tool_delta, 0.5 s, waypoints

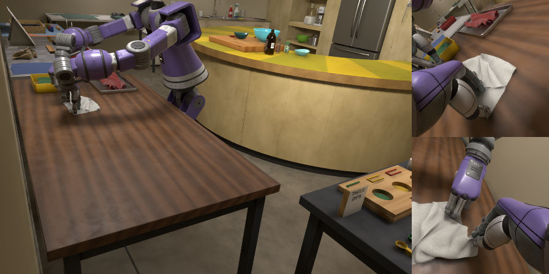R -595 460 1406, 5 100 -1, -12 0 -99, 0, tips 14 36 126, 24 47 124, 7 50 126, -10 43 55. L -513 512 1320, 0 100 1, 23 0 -97, 29, tips 15 -25 124, 24 -69 125, 6 -69 125, -10 -40 66. Base. Camera 1409, 3 41 91, 100 -8 0

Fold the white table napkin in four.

R499500501t502516494i498495498m499493496r500500500 L500500506500500500500t499501500i500500500m501499500r500500501 B500500500
